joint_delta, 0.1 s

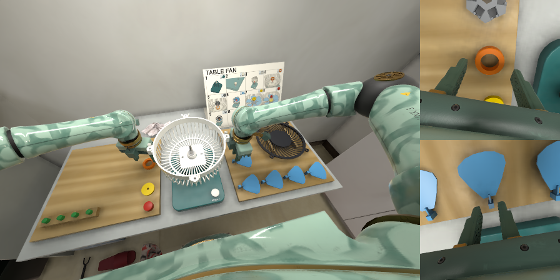R joints 92 43 -113 111 99 -79 5, 415 -193 857, 0 0 -100, -100 2 0, 26. L joints 87 35 -106 92 104 -82 66, 489 183 850, 0 0 -100, -30 -95 0, 68. Torso joints 338. Base. Camera 139 -17 1367, 59 -13 -79, -22 -98 0

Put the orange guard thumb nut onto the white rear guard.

L495499500497495504497500 B500500500
